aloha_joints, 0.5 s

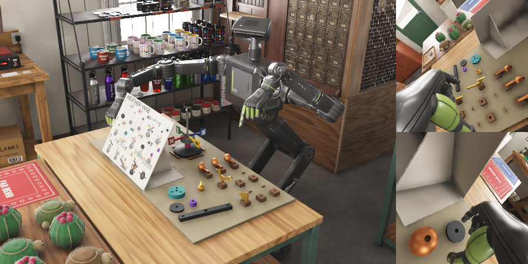R joints 87 33 -90 54 95 -52 -10, 680 -228 67, -1 -1 -100, 88 48 -2, 44, tips 15 6 125, 15 87 125, 6 43 74, -10 40 66, -22 39 60. L joints 12 88 27 116 90 -93 25, 373 415 273, 0 0 -100, -100 0 0, 72, tips 15 12 123, 15 -106 124, 6 -43 74, -10 -40 66, -22 -39 60. Torso joints 351. Base. Camera 1474 1688 1008, -50 -76 -42, -83 55 0
[0.216, 1.544, 0.476, 2.027, 1.569, -1.623, 0.445, 0.75, 0.015, 0.012, 0.123, 0.015, -0.106, 0.124, 0.006, -0.043, 0.074, -0.010, -0.040, 0.066, -0.022, -0.039, 0.060, 1.527, 0.581, -1.567, 0.948, 1.651, -0.907, -0.167, 0.46, 0.015, 0.006, 0.125, 0.015, 0.087, 0.125, 0.006, 0.043, 0.074, -0.010, 0.040, 0.066, -0.022, 0.039, 0.060, 0.351, 0.000, 0.000, 0.000]

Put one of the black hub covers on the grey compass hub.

[0.217, 1.542, 0.477, 2.028, 1.569, -1.626, 0.445, 0.75, 0.015, 0.012, 0.123, 0.015, -0.106, 0.124, 0.006, -0.043, 0.075, -0.010, -0.040, 0.066, -0.021, -0.039, 0.060, 1.479, 0.448, -1.511, 0.693, 1.709, -0.917, -0.363, 0.46, 0.015, 0.006, 0.125, 0.015, 0.087, 0.126, 0.006, 0.043, 0.074, -0.010, 0.040, 0.066, -0.021, 0.039, 0.060, 0.351, 0.000, 0.000, 0.000]
